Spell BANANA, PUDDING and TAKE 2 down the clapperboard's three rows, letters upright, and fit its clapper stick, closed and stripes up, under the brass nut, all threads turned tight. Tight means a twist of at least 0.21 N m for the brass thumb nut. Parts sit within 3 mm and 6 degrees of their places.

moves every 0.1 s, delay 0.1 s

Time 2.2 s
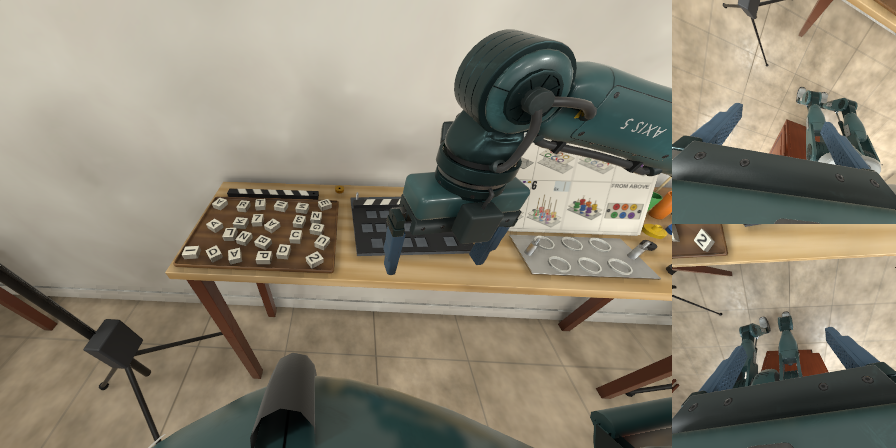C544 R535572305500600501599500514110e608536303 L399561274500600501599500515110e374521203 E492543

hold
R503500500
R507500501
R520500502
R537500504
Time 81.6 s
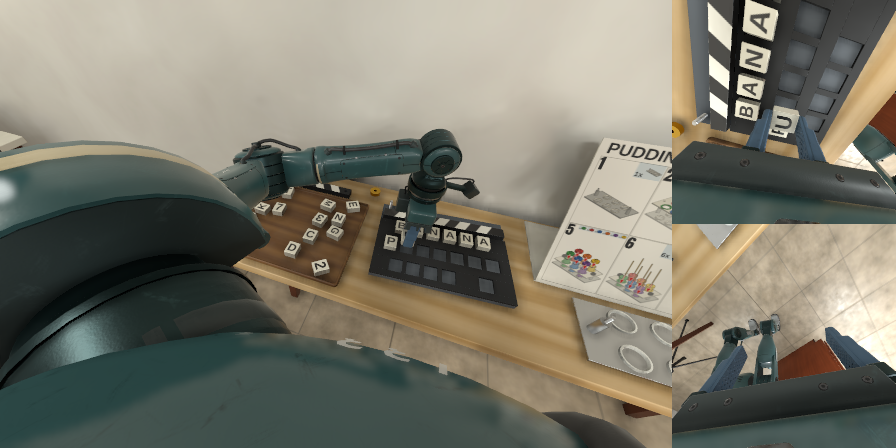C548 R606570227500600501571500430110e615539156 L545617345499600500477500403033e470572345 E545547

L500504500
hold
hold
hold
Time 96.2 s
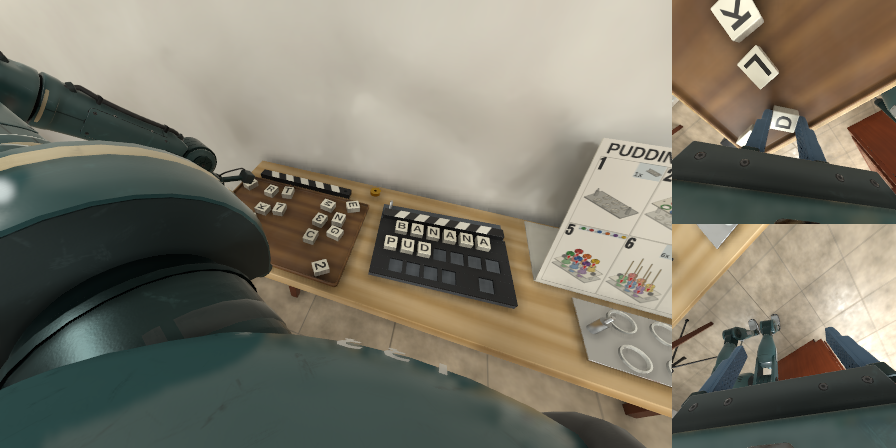C548 R606571227500600501571500430110e615539156 L437626356499600500536500407033e404517314 E545547

hold
L500490500
L501480500
L505473499500501500500
L512472498500502500500
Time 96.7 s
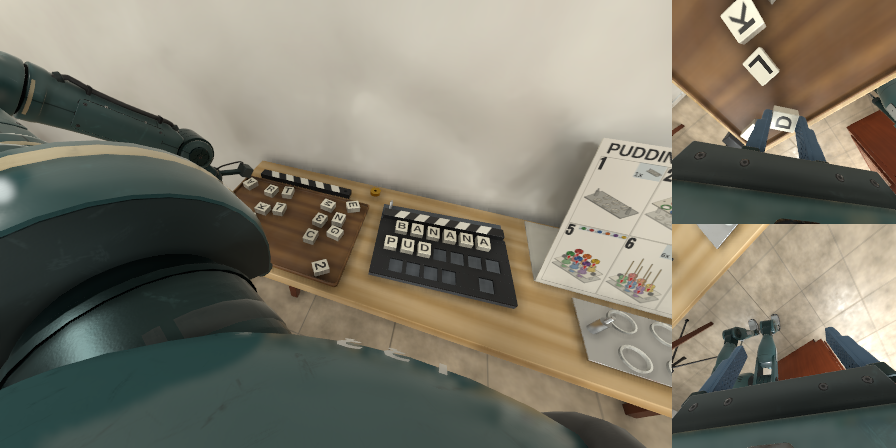C548 R606571227500600501571500430110e615539156 L437620356499600500536500407033e404515312 E545547

L527479497500504500500
L543488495500506500500
L555495493499508500500
L560499493500509500500
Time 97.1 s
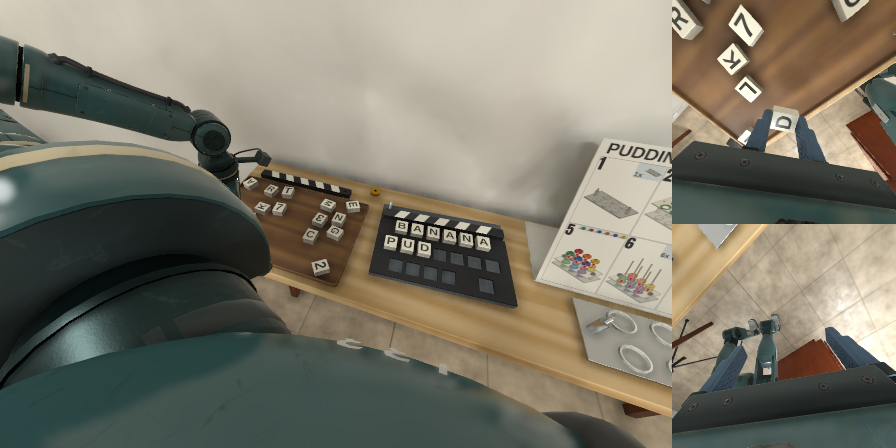C548 R606571228500600501571500430110e615539156 L451612354499600500529501404033e404513312 E545547

L561500493500509500500
L562500493500509500500
L562501493500509500500
L562501493501509500500
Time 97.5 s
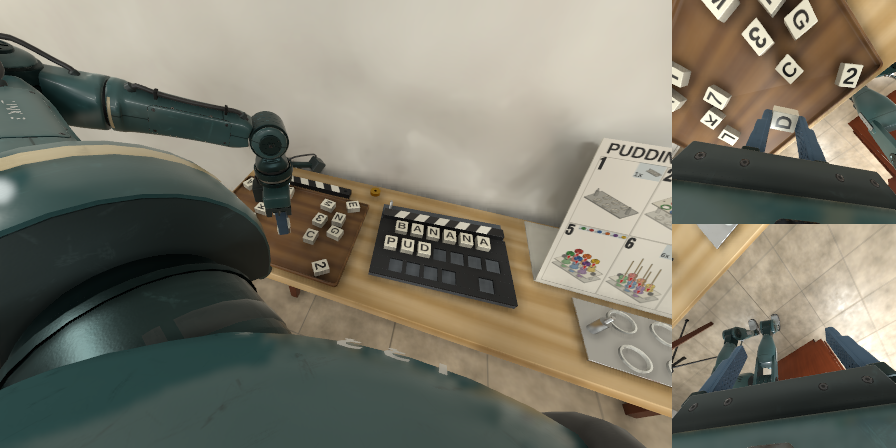C548 R606570228500600501571500430110e615539156 L478612350499600500516500401033e409530326 E545547

L562500494501509499500e541563529
L563500493500509499500e552557526
L563500493500509500500e559548522
L562501492501509500500e563539517
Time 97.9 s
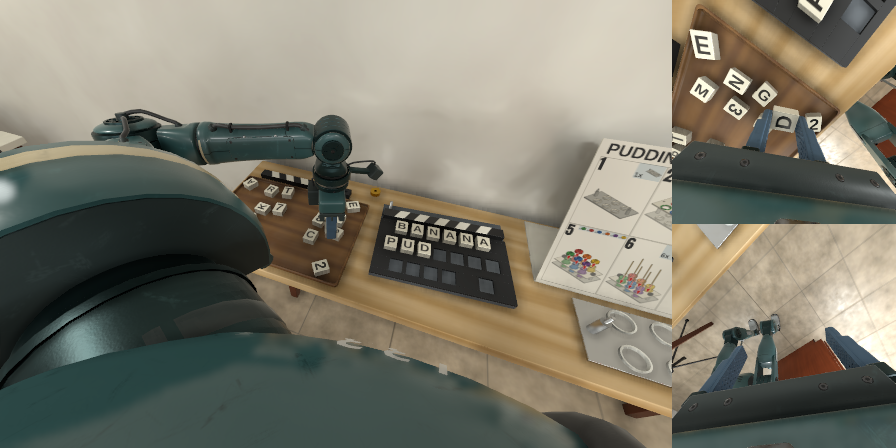C548 R606571228500600501571500430110e615539156 L504612347500600500504500400033e426557339 E545547

L563500492501509500500e564529513
L562500492500509500500
L562500492500509499500
L562501492501509499500
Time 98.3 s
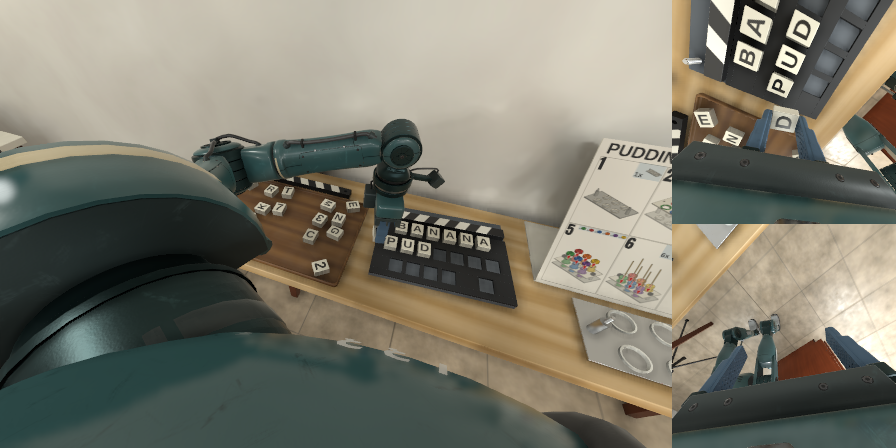C548 R606571227500600501571500430110e615539156 L531612344499600500491500400033e454570345 E545547

L560502492501509499500
L557505493500508499500
L547510495500506499500
L534513496500505499500
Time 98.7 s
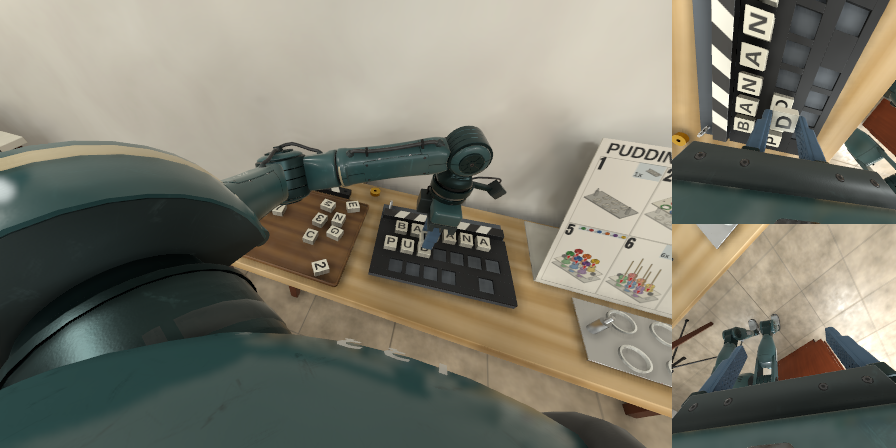C548 R606571228500600501571500430110e615539156 L556614341499600500479500402033e480573343 E545547

L521513497
L510511499500502500500
L503507500500501500500
L500503500
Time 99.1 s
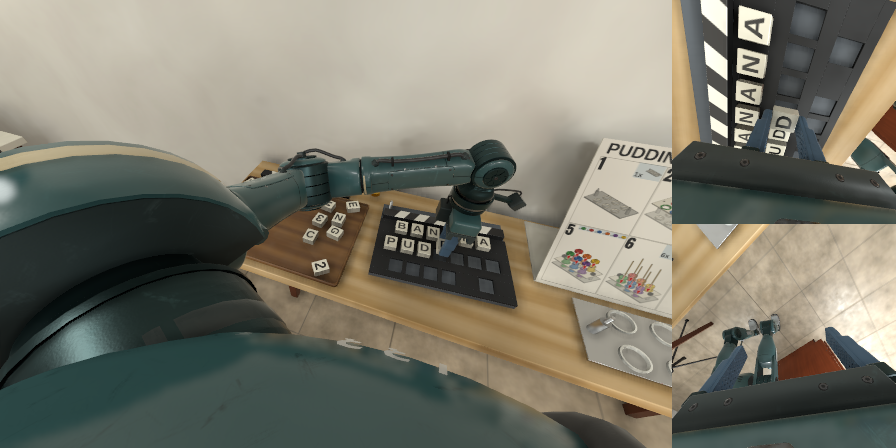C548 R606571228500600501571500430110e615539156 L564619339499600500474500403033e489574340 E545547

hold
hold
hold
L500503500
L500506499500499500500
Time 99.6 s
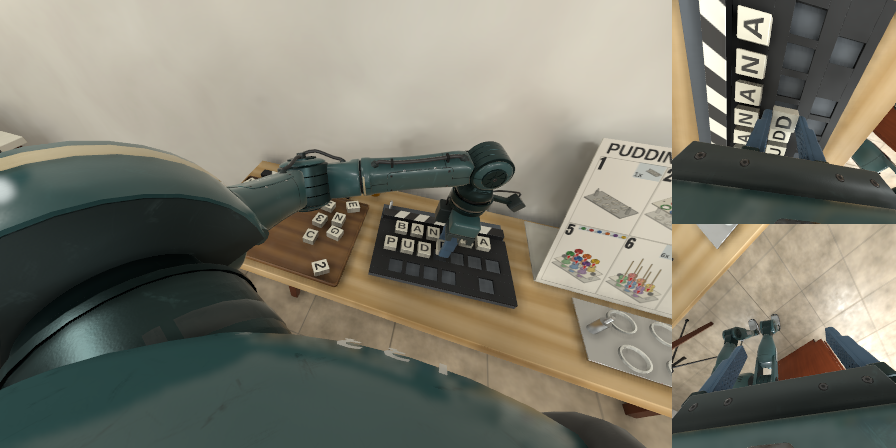C548 R606571228500600501571500430110e615539156 L564619339500600500474500403033e489574340 E545547

L499509499
L499510499
L500509500
L501507500
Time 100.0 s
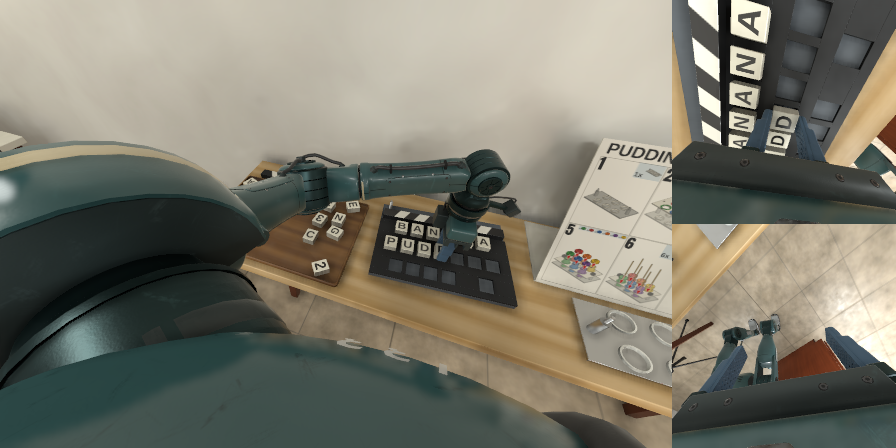C548 R606571227500600501571500430110e615539156 L564623339499600500475500403033e489576339 E545547

L500504500
L500502500
hold
hold
L500500500
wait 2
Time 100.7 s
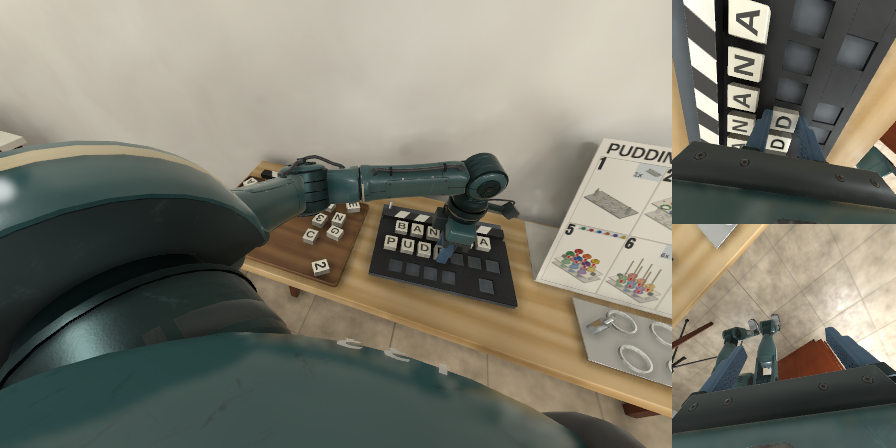C548 R606571227500600501571500430110e615539156 L564624339500600500475500403033e489576339 E545547

hold
L500500500500500500510
L500500500500500500509
hold
hold
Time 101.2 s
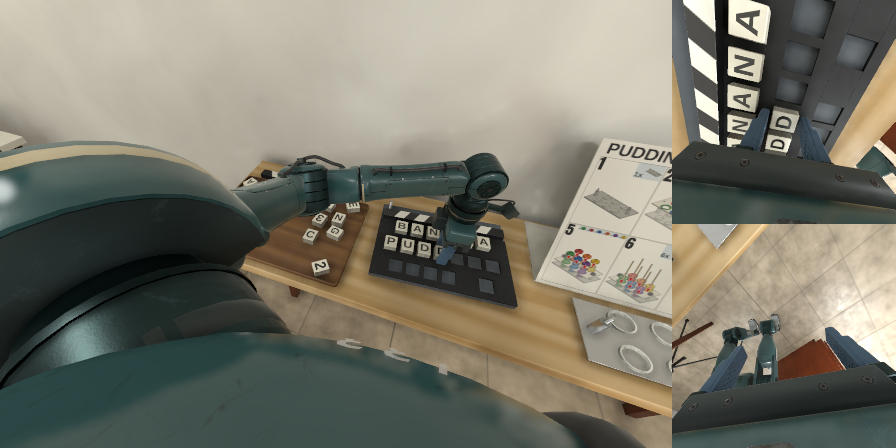C548 R606571227500600501571500430110e615539156 L564624339500600500475500403043e489576339 E545547

L500497500
L500490500
L498482500
L494476501500498500500
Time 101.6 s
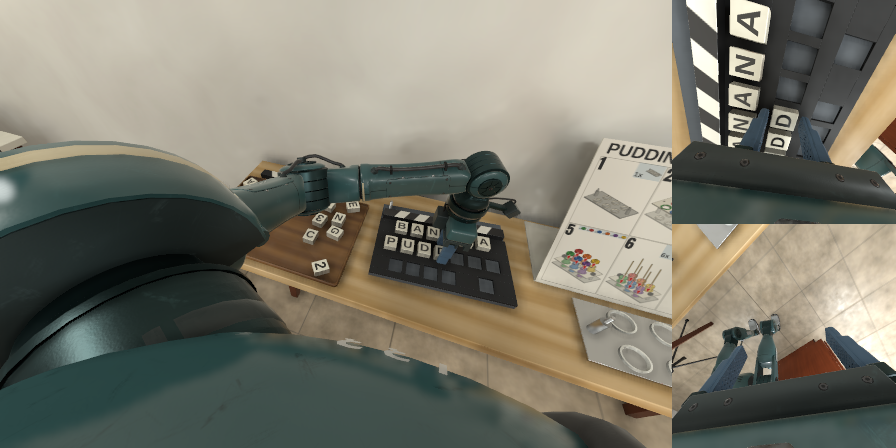C548 R606571227500600501571500430110e615539156 L564622339499600500475500403042e489576339 E545547

L484476503500494500500
L467483505500489500500e469490513
L452492507500484500500e453492514
L442497508500481500500e443494511
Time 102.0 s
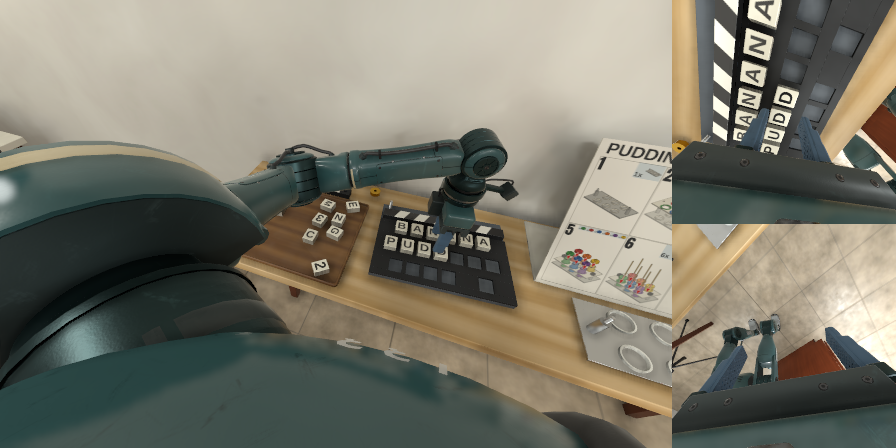C548 R606571228500600501571500430110e615539156 L556613340500600500483500401042e482572343 E545547

L439500508499480500500
L437500509499479500500
L438500509500479501500
L438501509500479501500
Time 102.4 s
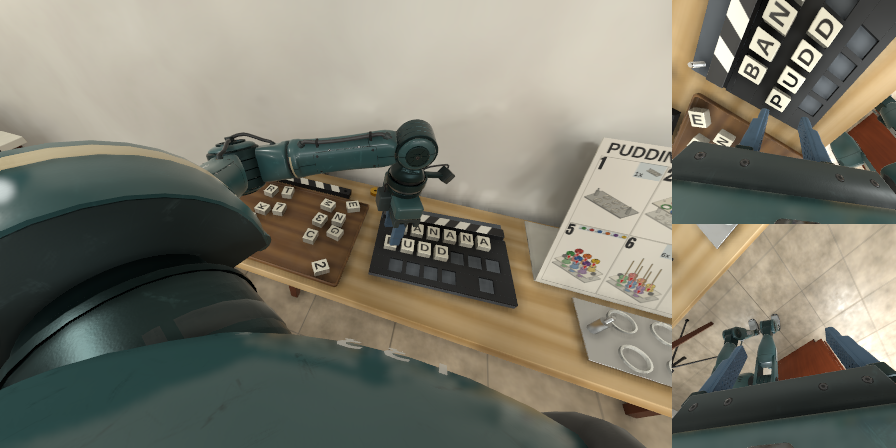C548 R606570227500600501571500430110e615539156 L531612344500600500513500401042e456570345 E545547

L438501509499480500500
L438500509499480500500
L438500509500479501500
L438500509500479501500
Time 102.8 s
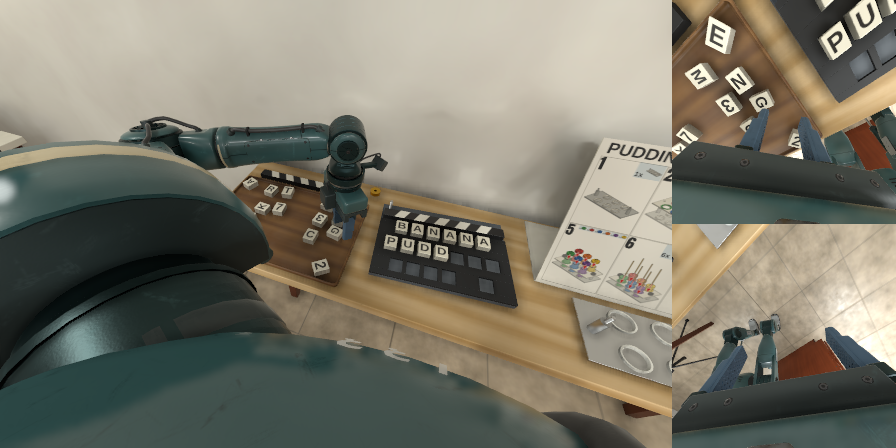C548 R606570227500600501571500430110e615539156 L504612348500600500542500409042e429559340 E545547

L438499509500479500500
L438499509500479500500
L439500509500479500500
L439500509499479500500
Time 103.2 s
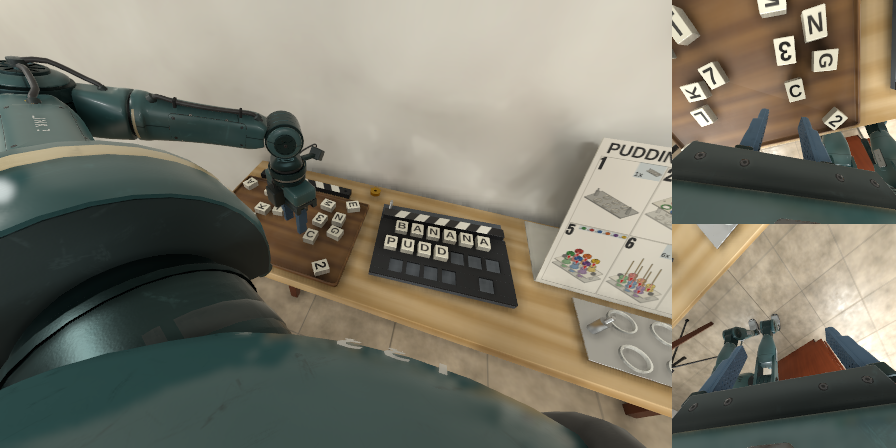C548 R606570227500600501571500430110e615539156 L478612353500600500568500427042e410534328 E545547

L438499510500479500500
L438499510500480500500
L440500509500480500500
L441503509500480500500
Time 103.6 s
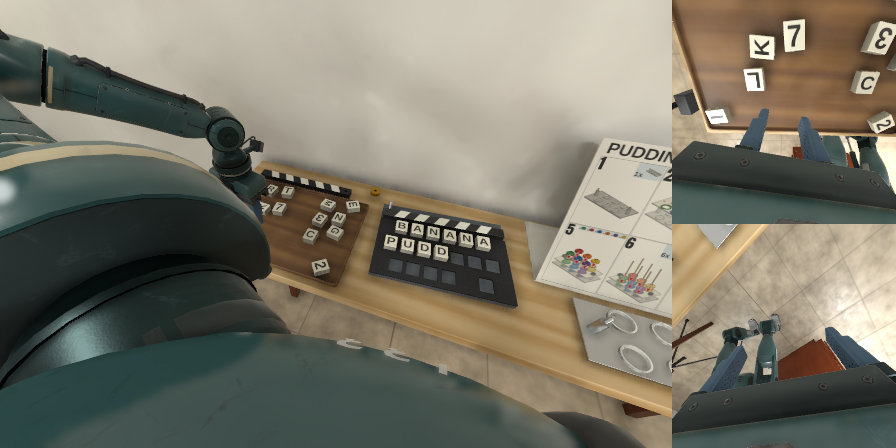C548 R606570228500600501571500430110e615539156 L451612357500600500587500451042e405514315 E545547

L448507508500483501500
L458512506500486501500
L470514504500490500500
L483513503500494500500
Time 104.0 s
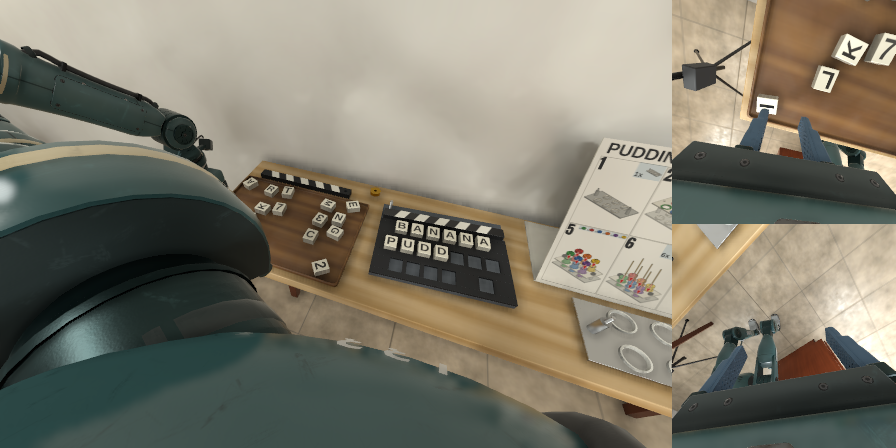C548 R606570228500600501571500430110e615539156 L428615360500600500597500475042e403510309 E545547

L492510502
L498506500
L500503499
hold
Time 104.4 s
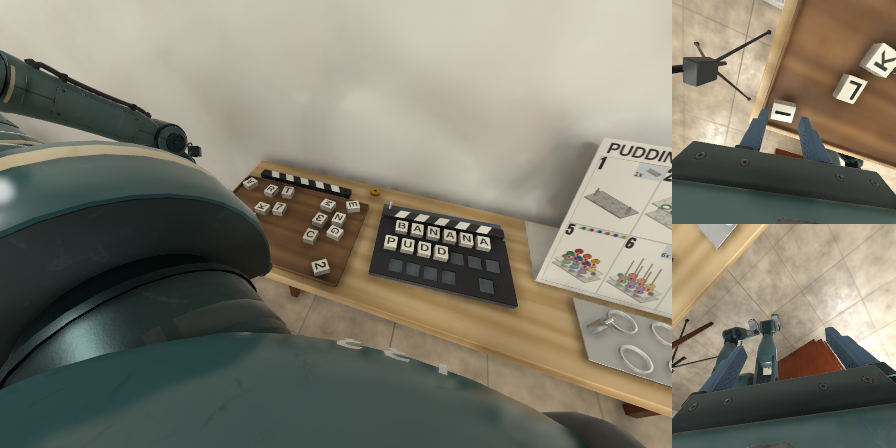C548 R606570227500600501571500430110e615539156 L423620361500600500598500480042e403512310 E545547

hold
hold
L500504501
L499508501
L499512500
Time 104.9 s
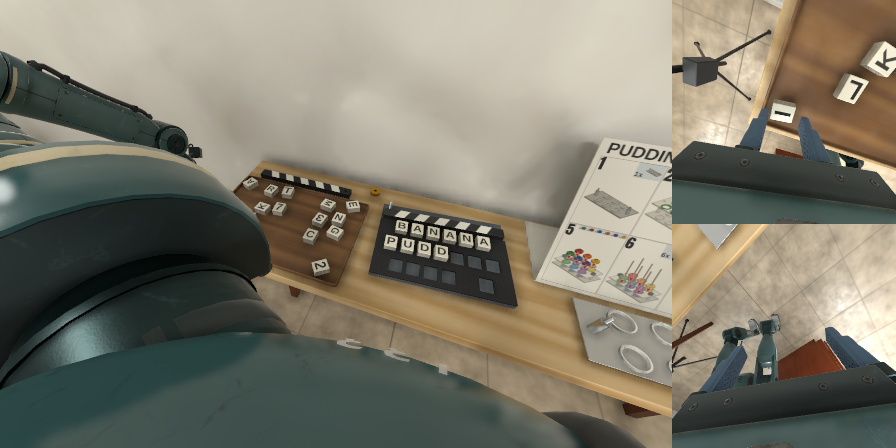C548 R606570228500600501571500430110e615539156 L424620361500600500598500480042e403513311 E545547

L499513500
L500510500
L500505500
hold
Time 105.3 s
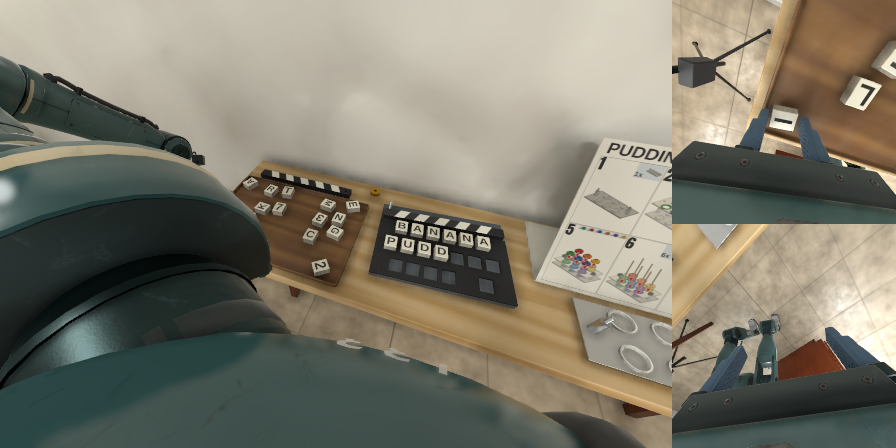C548 R606570227500600501571500430110e615539156 L423625361500600500598500480042e404515313 E545547

hold
L500500500500500500486
hold
hold
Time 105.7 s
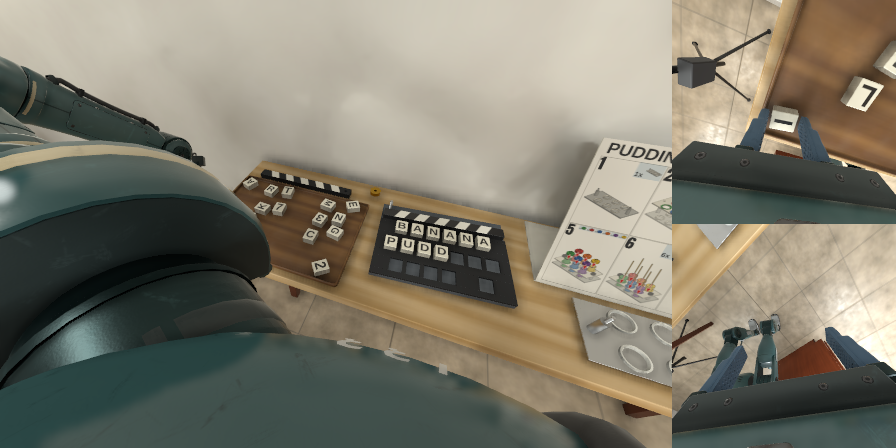C548 R606570227500600501571500430110e615539156 L423626361500600500598500480037e404515313 E545547

hold
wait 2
L500491500
L501480500
L505473499500501500500
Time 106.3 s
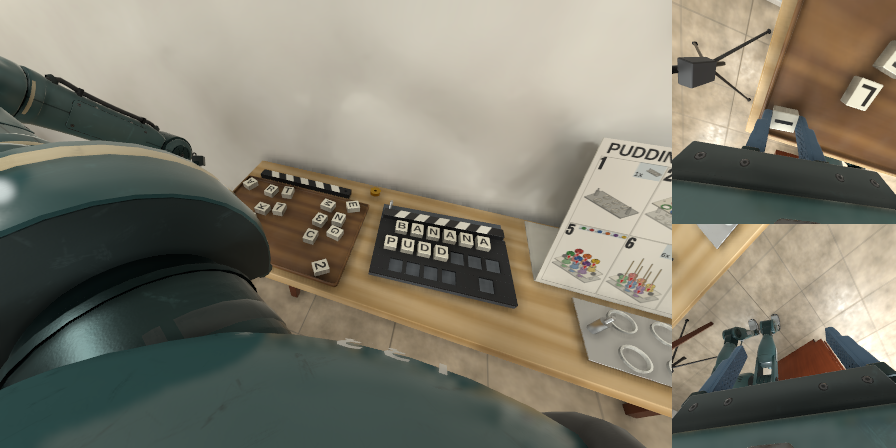C548 R606570227500600501571500430110e615539156 L423625361500600500598500480033e404515312 E545547

L513472498500504500500
L529479496500509500500
L546487493500515500500
L558495491499518500500
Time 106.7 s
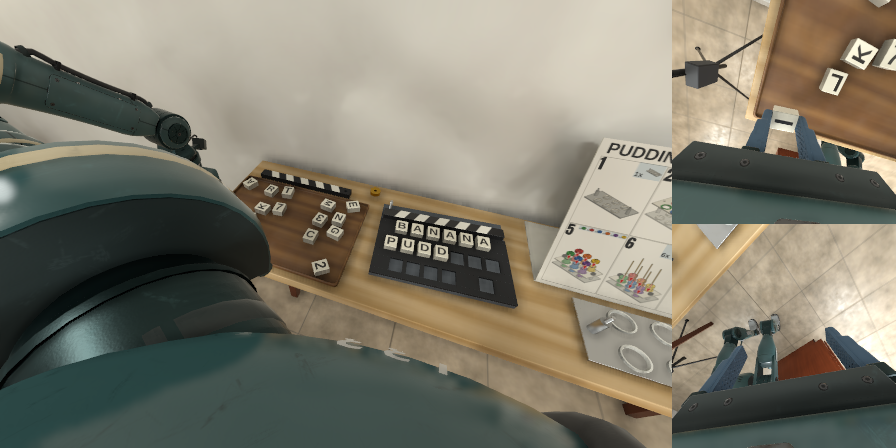C548 R606570228500600501571500430110e615539156 L430614360500600500596500473033e404510309 E545547

L564499490499520500500
L566501490500521500500
L565501490500521500500
L566500490500521500500
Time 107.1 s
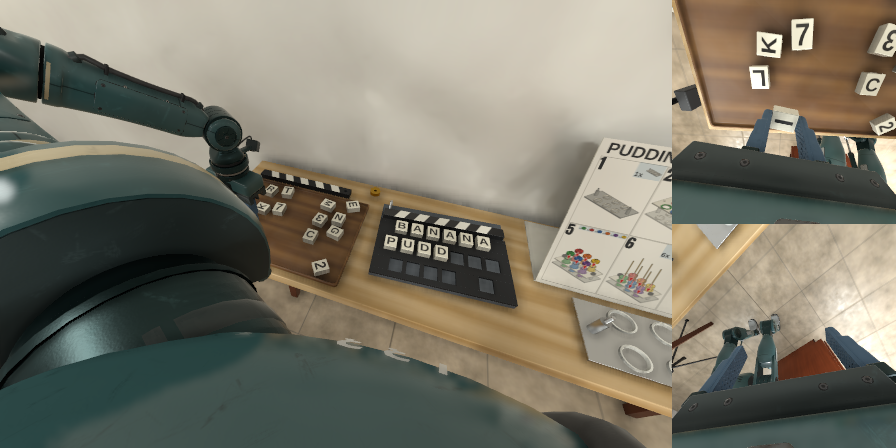C548 R606570227500600501571500430110e615539156 L456612356499600500585500447033e406516317 E545547

L565500490500521499500
L566500490500521499500
L566501490500521500500e538575531
L567501491501521500500
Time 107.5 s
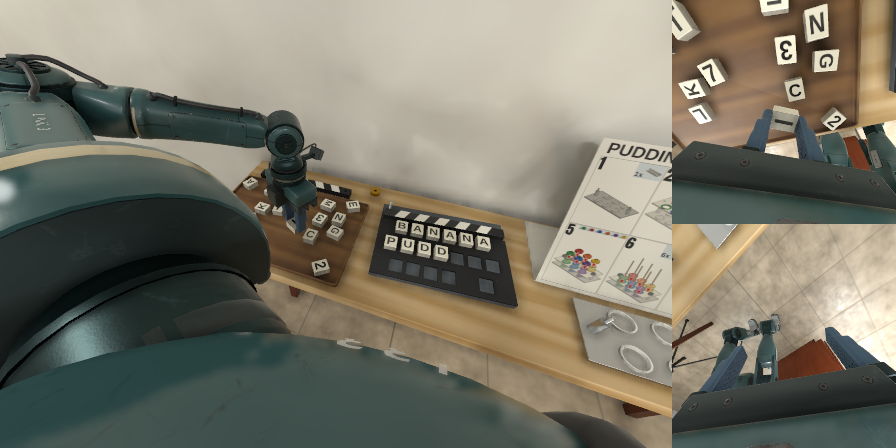C548 R606570228500600501571500430110e615539156 L484612351500600499565500424033e414541331 E545547

L567500490501521500500
L567500489500521500500
L567500489500521500500
L566501489500521500500e568520510
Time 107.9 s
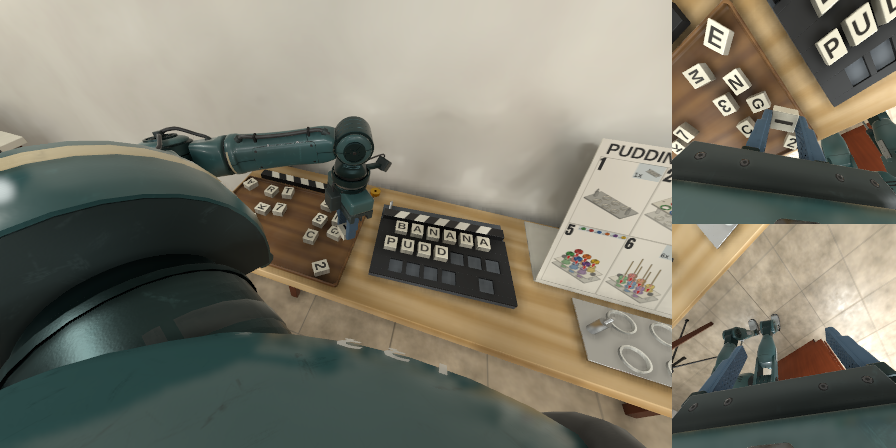C548 R606571227500600501571500430110e615539156 L513613347499600500538500408033e439567342 E545547

L566501489500520499500e565504509
L566500489500521499500e565498504
L565499490500520499500e564499497
L564500490500520499500e562497492
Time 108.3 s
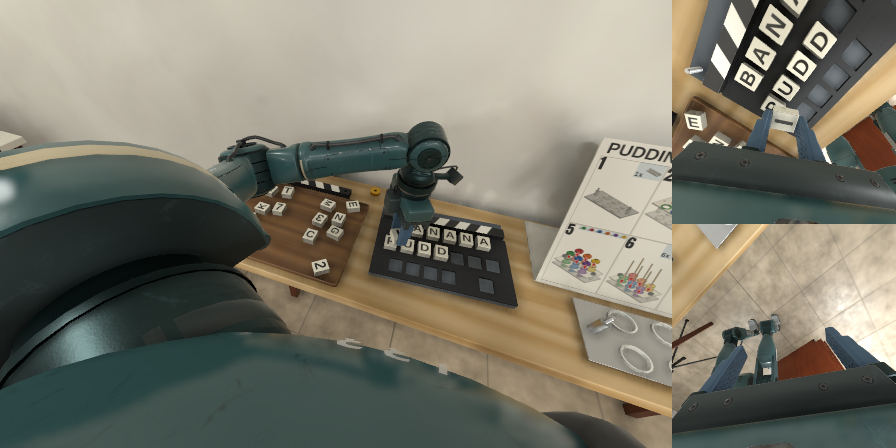C548 R606570227500600501571500430110e615539156 L541612342499600500508500400033e468571345 E545547

L560501490500518499500e557494489
L550504492500515499500
L538509494500512499500
L522514497500507499500
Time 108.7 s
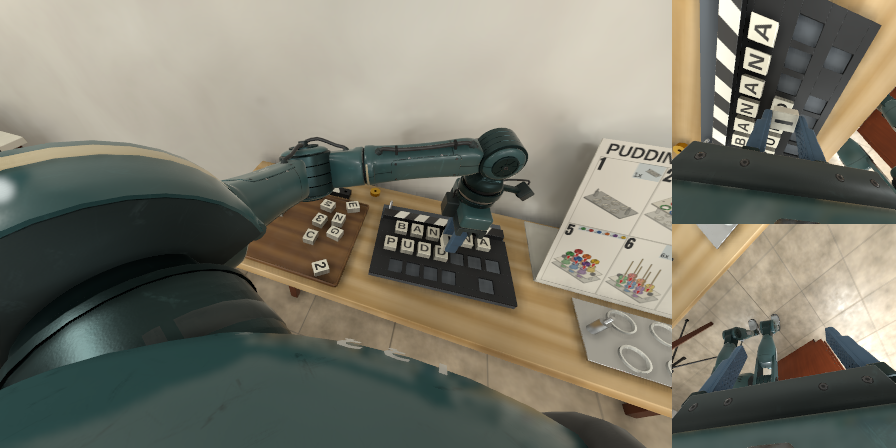C548 R606571228500600501571500430110e615539156 L567613338499600500481500402033e492570341 E545547

L510515499500503499500
L502512500
L501507500
L500503500
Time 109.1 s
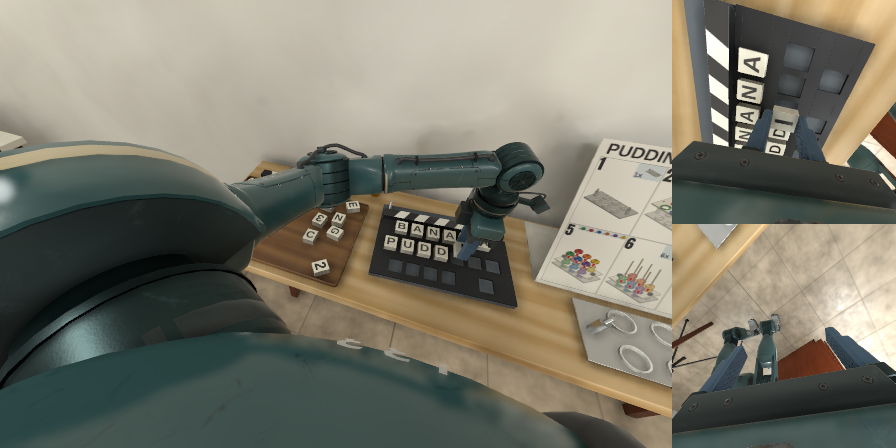C548 R606571228500600501571500430110e615539156 L573618337500600501475501403033e498571338 E545547

hold
hold
hold
L500502499
L500505499
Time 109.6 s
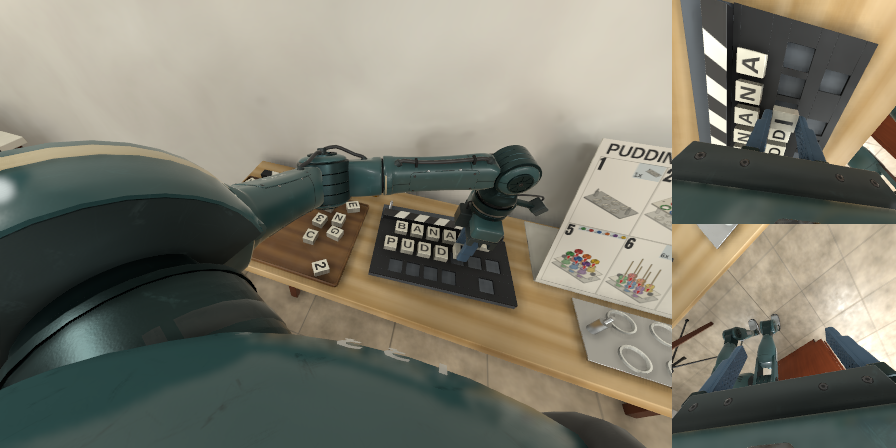C548 R606571228500600501571500430110e615539156 L573619337500600501475501403033e498571338 E545547

L500509499
L500510500
L500509499
L500507499
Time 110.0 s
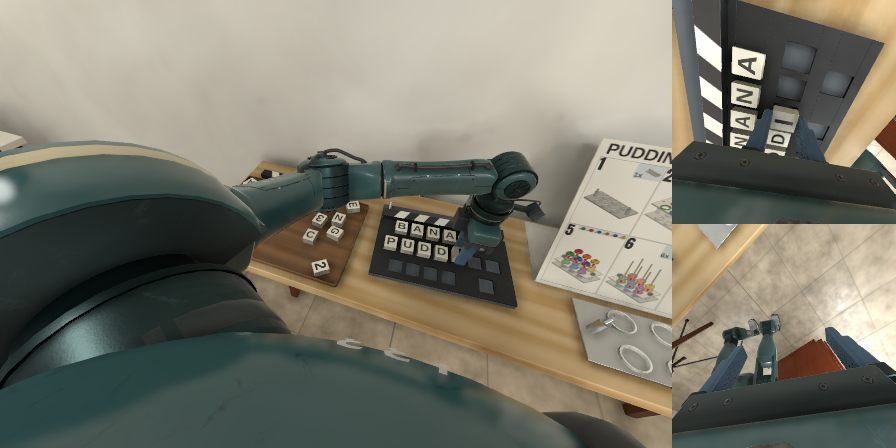C548 R606571227500600501571500430110e615539156 L573622337500600501475501403033e497572337 E545547

L500505500
hold
hold
L500501500500500500510
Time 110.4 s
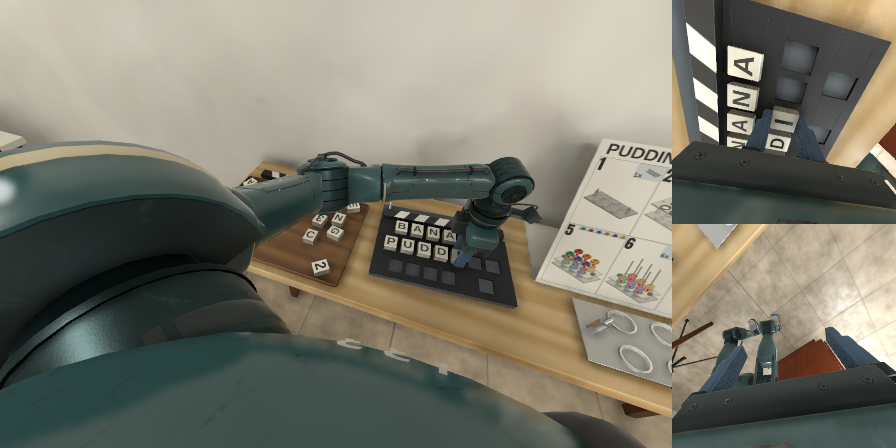C548 R606571228500600501571500430110e615539156 L573624336500600501475501403033e497573337 E545547

L500501500500500500509
hold
hold
L500495500
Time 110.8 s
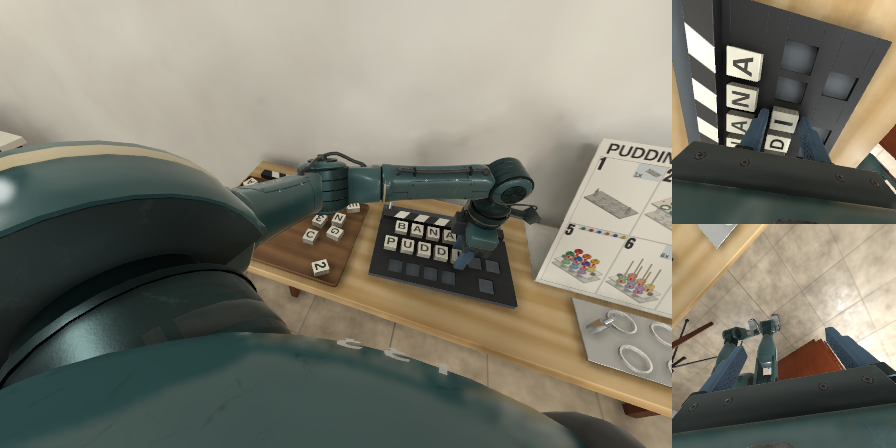C548 R606571227500600501571500430110e615539156 L573625336500600500475500403042e497573337 E545547

L500487500
L498480501
L494476503
L483479509500501501497
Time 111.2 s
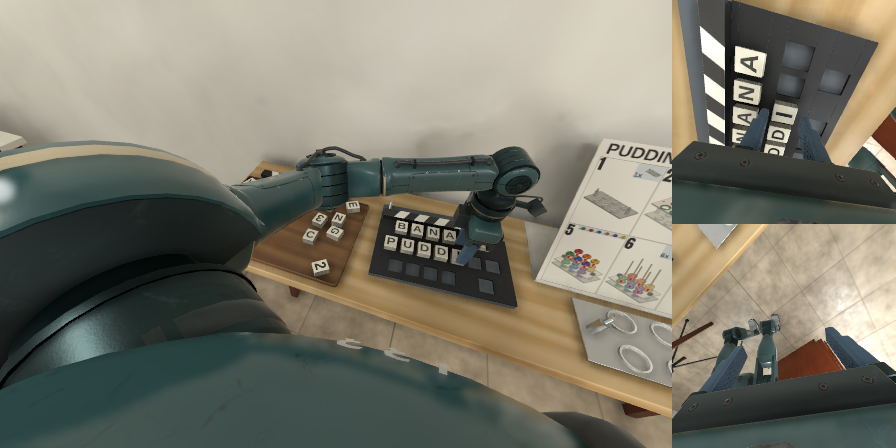C548 R606571228500600501571500430110e615539156 L572618337500600501475501403042e497571338 E545547

L467485517499502501500
L454492522499503500500
L447498526500503500500
L445500527499503501500
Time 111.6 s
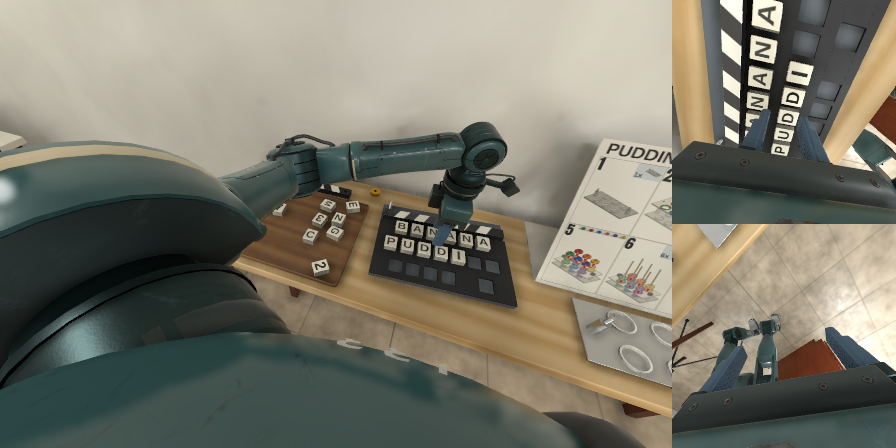C548 R606571227500600501571500430110e615539156 L557613344500600500472501404039e485570343 E545547

L444500528499503501500e444491509
L443500527499503500500
L443501527500504500500
L445502527500504501500
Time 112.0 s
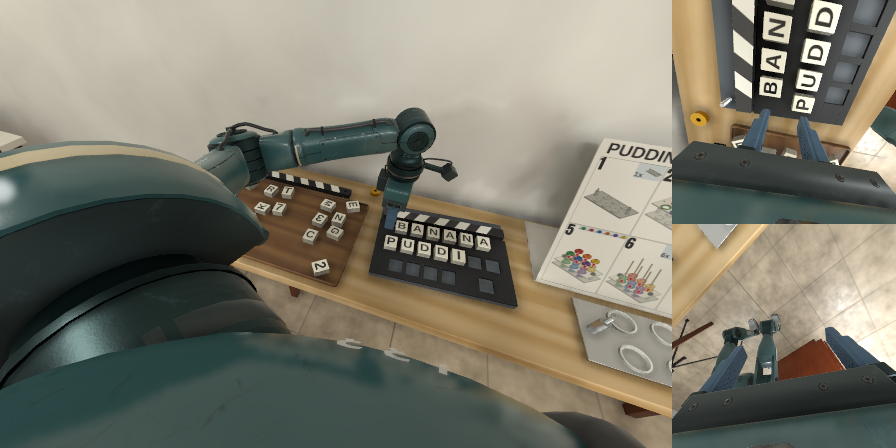C548 R606571227500600501571500430110e615539156 L533613356500600500467500406039e461566347 E545547

L448503526499503501500
L453508523499502500500
L463513519500502500500
L476514512
